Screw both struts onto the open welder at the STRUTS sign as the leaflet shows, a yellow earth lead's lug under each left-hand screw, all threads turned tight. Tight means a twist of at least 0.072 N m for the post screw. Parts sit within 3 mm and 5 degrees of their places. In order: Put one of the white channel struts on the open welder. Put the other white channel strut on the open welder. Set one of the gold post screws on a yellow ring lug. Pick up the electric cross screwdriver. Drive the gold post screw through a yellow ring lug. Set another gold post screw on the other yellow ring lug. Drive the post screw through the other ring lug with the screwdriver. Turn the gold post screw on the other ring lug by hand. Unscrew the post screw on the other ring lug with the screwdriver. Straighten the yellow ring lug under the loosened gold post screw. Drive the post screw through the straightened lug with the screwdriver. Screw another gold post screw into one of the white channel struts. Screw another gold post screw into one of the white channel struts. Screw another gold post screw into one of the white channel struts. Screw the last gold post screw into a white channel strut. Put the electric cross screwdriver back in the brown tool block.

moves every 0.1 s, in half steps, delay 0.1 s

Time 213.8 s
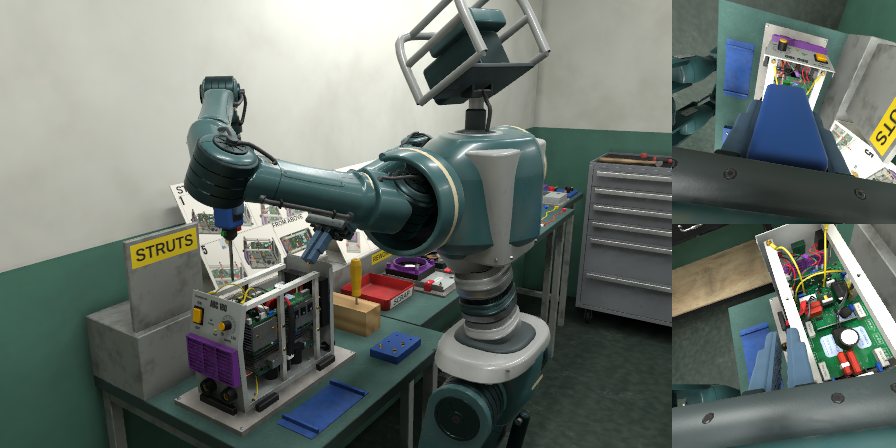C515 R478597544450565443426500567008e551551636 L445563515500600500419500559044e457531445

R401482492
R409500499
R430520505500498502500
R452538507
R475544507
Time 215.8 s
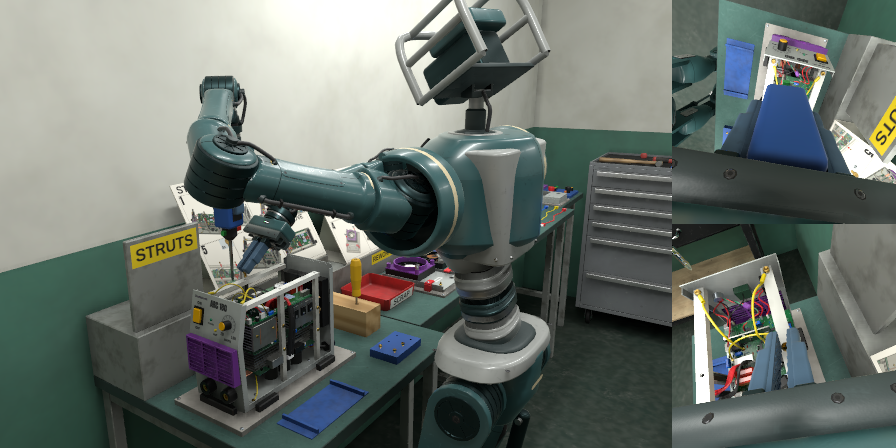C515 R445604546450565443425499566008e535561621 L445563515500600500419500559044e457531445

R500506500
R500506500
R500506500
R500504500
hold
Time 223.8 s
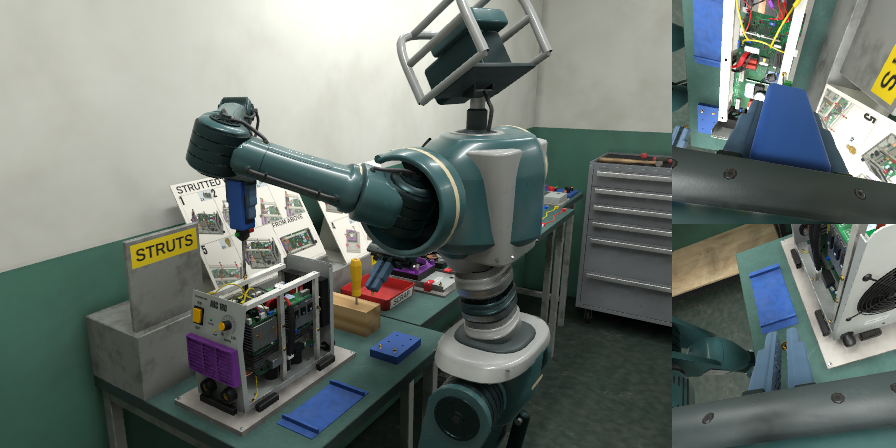C515 R514617555449564442425500566008e593575645 L445574549499600501419499559042e450526474

R421432454e384486483
R421436452
R419442450
R417446448500500500500
R414452446e399474454
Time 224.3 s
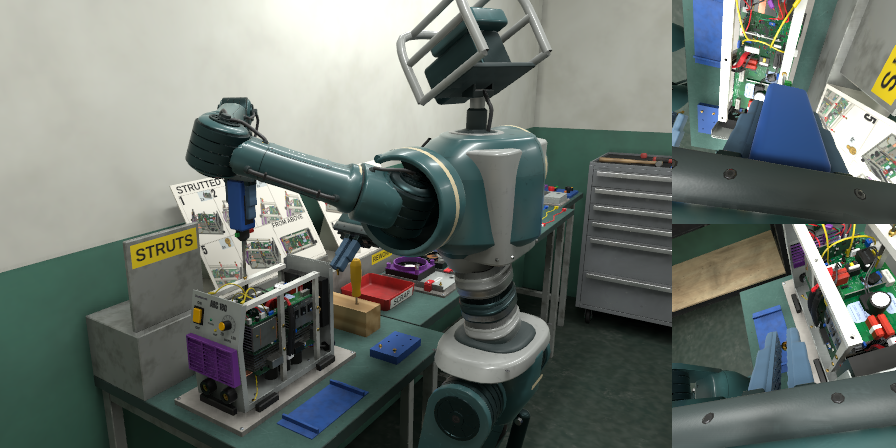C515 R495601542450565443425500566008e563572640 L445574549499600500419499559042e450526474

R412462446e406472447
R419478450
R429496457500500502500
R449520471
R466536481
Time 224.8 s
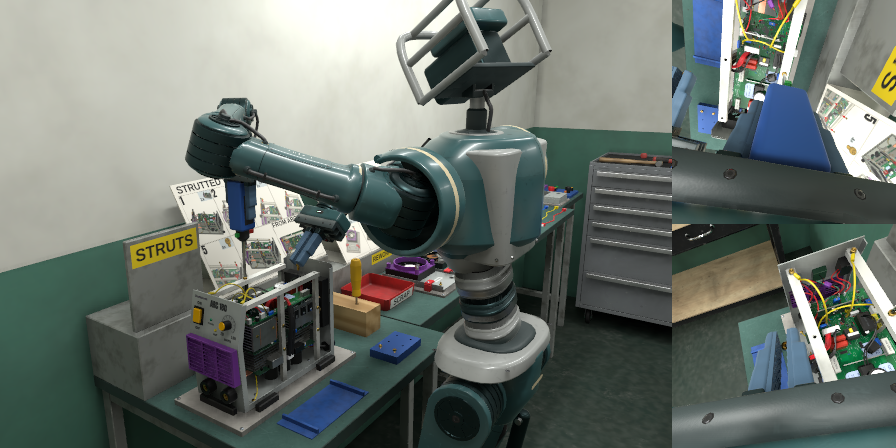C515 R475595529449565443425499566008e541567627 L445574549500600501419499559042e450527474

R481540492500500500500
R492532499
R498520502
hold
hold
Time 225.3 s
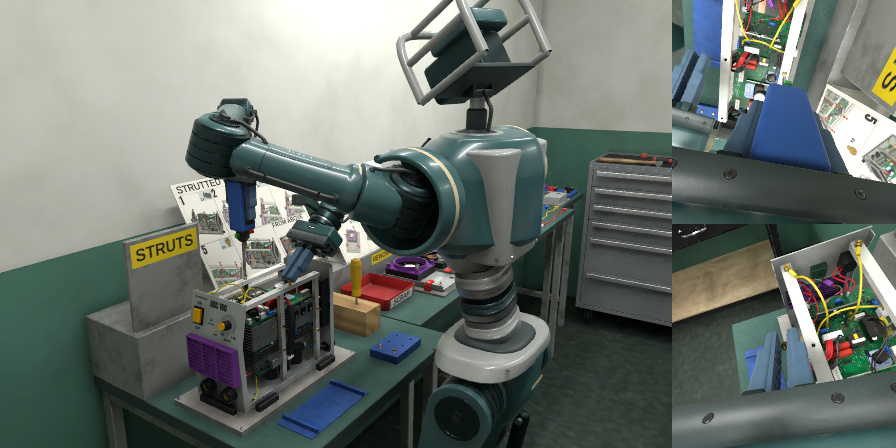C515 R472602527449565443425499566008e539572623 L445574549500600500419499559042e450527474

hold
hold
hold
R496502502
hold
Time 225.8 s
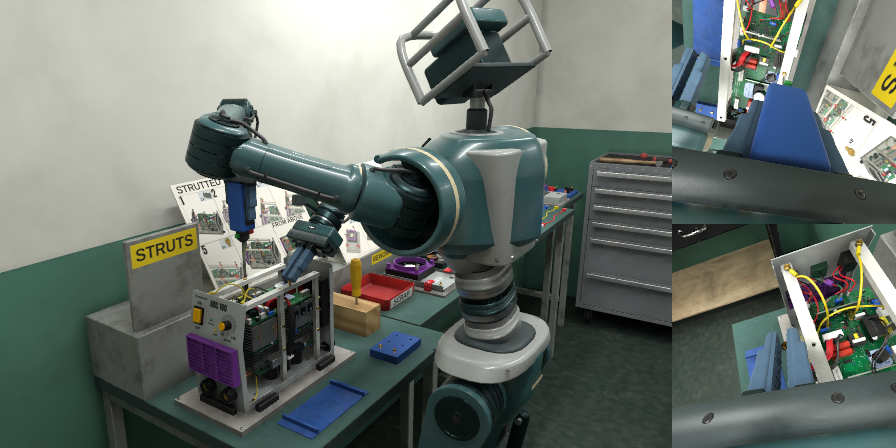C515 R472602527449565443425499566008e539572623 L445574549500600501418499557042e450527474

hold
hold
R491502507
R483502512
R476504518
R474506519
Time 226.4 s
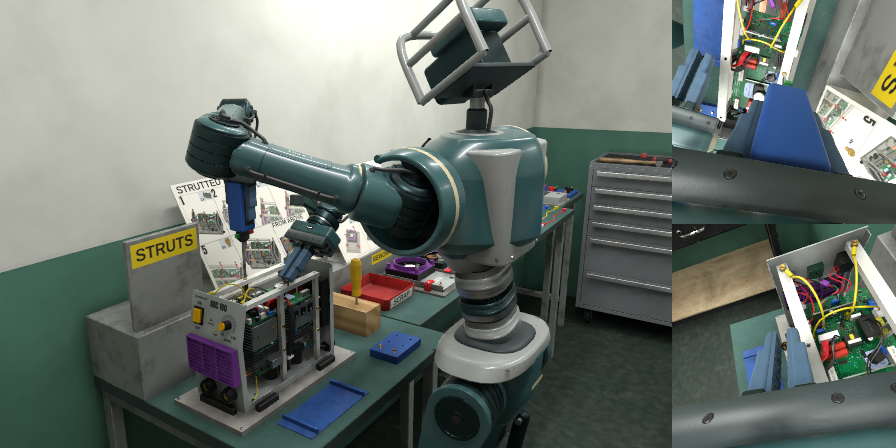C515 R470602528449565443425499566008e539572623 L445574549500600501418499557042e450527474

R477506516
R487506509
R492508505
R498510500
R498508500
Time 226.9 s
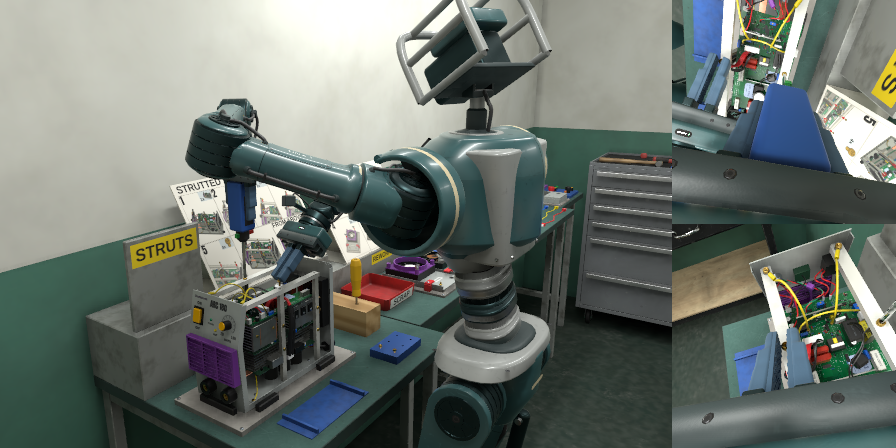C515 R466603531449565443425499566008e539572623 L445574549500600501418499557042e450527474

R498508500
R498508500
R498506500
R498504500
hold
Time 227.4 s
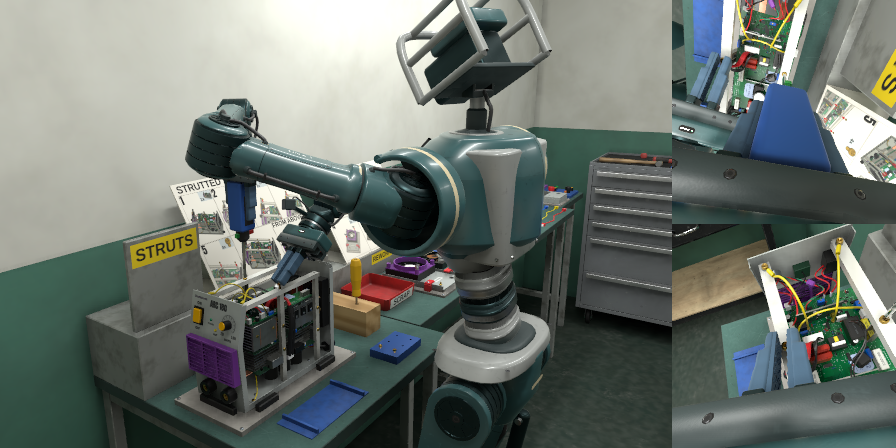C515 R466605531449565443425499566008e539573623 L445574549500600501418499558042e450527474

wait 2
R498504502
R498506502
hold
R498504502500500500511
L498514500500496500500
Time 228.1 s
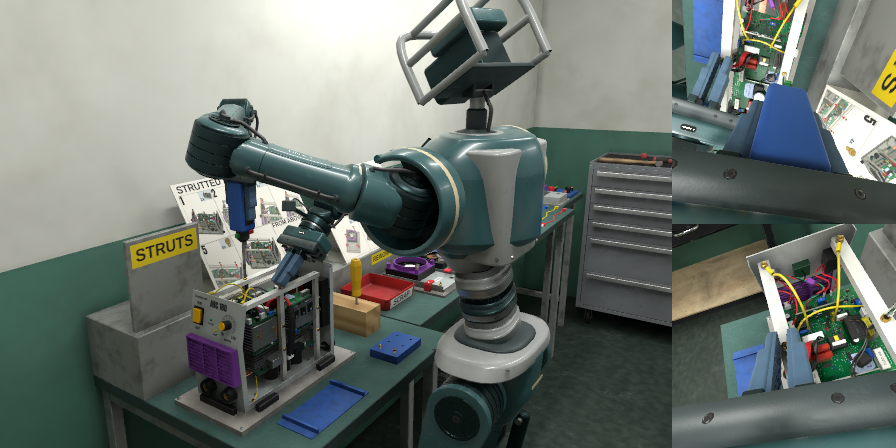C515 R466606531449565443425499566008e539573623 L445574549500600501418499558042e450527474

L498510500500490500500
R500490502 L498502500500490500500
R505478506 L498492498
R511464511e503470514 L500476498
R521458514e508468517 L502460498
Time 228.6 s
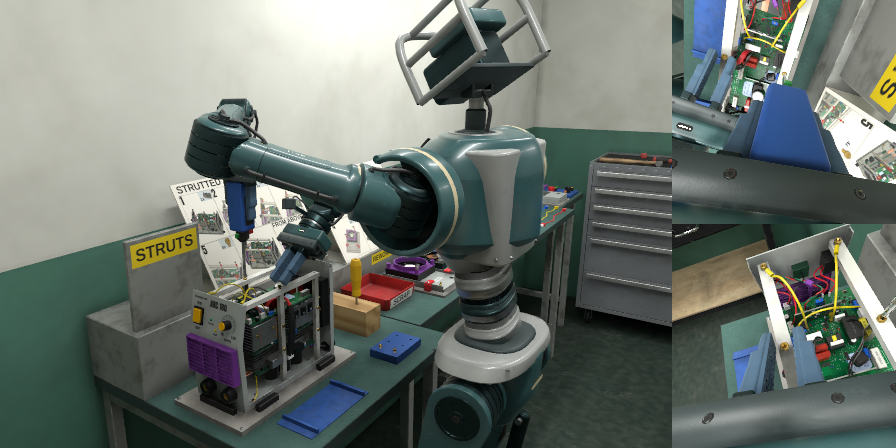C515 R466604532449565443425499566019e540572624 L445574549500600501415500553042e450526474

R538464518 L511448493500502500500
R557478525500500500505 L522444482498504500500
R575498531 L541448466498506500500
R588518536 L558462454498506500500e512482461
R592538539 L569484447500506500500e511492451
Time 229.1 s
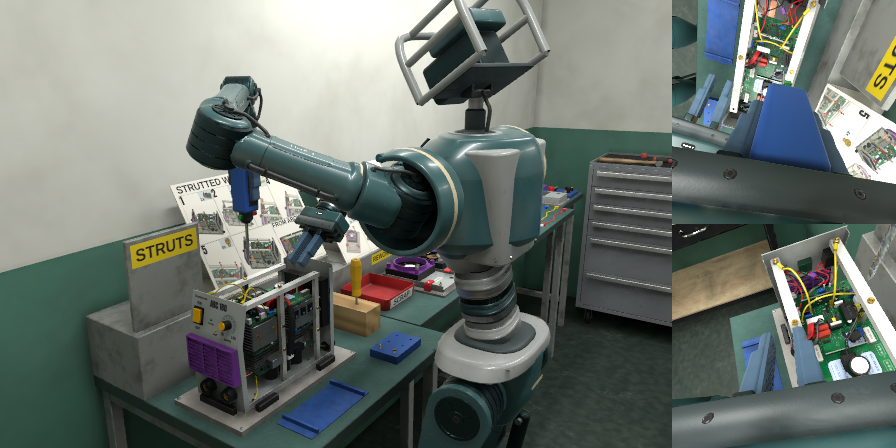C515 R478597538449565443425499566019e548568632 L450562545500600500417500555042e452522471

R588550542 L567506447500506500500e509502449
R585560544 L552528459502504498500
R579564545 L536540474
R575570547e605516522 L519540488500502498500
R569574547e602508516 L508530495
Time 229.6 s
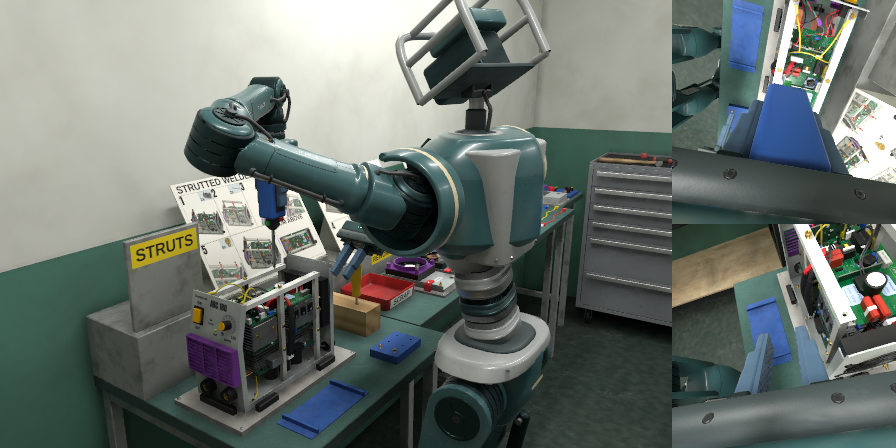C515 R500610549449564443425499566024e573575642 L464565534500600501419499559042e454523460

R563578548e596504511 L502516498
R557582547e585502504
R551588545e568498501
R545592544
R534592537
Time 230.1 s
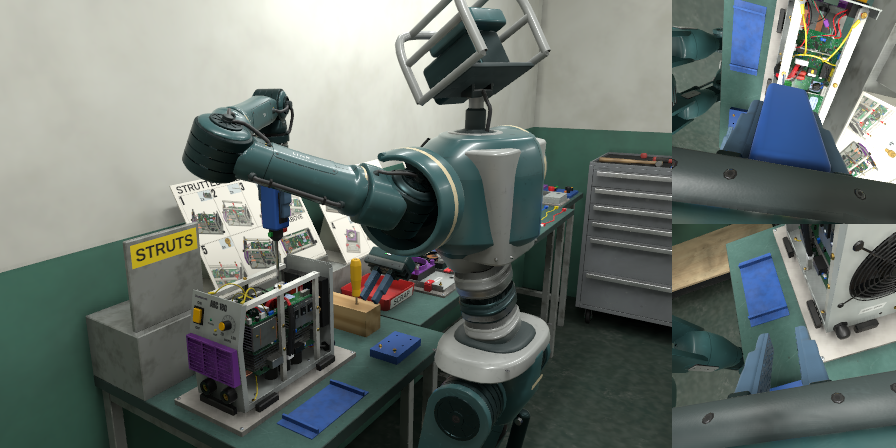C515 R516630561449564442425500566024e596576645 L465569533500600501419500559042e454525459

R523588528
R512576517
R505560508
R502544502
R500532500
